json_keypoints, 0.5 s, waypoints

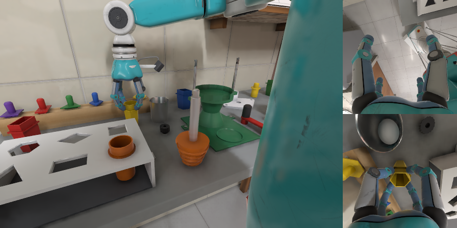R 470 -368 71, 0 0 -100, 8 100 0, 37, tips 0 -25 123, 27 0 123, 0 26 123, -26 0 123. L 395 139 329, 0 0 -100, 0 -100 0, 126, tips 0 73 123, 73 0 123, 0 -73 123, -73 0 123. Base. Head -56 25. Camera 129 -76 241, 50 -75 -43, -83 -56 0
{"right": {"points": [469.5, -368.8, 190.9, 467.5, -396.7, 70.8, 472.0, -339.7, 71.1], "thumb": [0.0, -24.8, 123.3], "index": [26.6, 0.0, 123.0], "middle": [0.0, 25.8, 123.3], "ring": [-25.6, 0.0, 123.0]}, "left": {"points": [395.6, 139.7, 448.8, 395.2, 66.4, 328.9, 395.2, 212.5, 328.7], "thumb": [0.0, 72.7, 123.1], "index": [72.8, 0.0, 123.1], "middle": [0.0, -72.8, 123.1], "ring": [-72.8, 0.0, 123.1]}, "base": [0.0, 0.0, 0.000], "head": [-0.980, 0.440]}

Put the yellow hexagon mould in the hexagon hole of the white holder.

{"right": {"points": [469.5, -368.8, 191.0, 468.2, -388.1, 70.9, 471.3, -348.3, 71.1], "thumb": [0.0, -15.1, 119.4], "index": [13.8, 0.0, 118.2], "middle": [0.0, 12.8, 118.5], "ring": [-13.2, 0.0, 118.4]}, "left": {"points": [395.4, 139.7, 448.8, 395.1, 66.5, 329.0, 395.1, 212.6, 328.7]}}
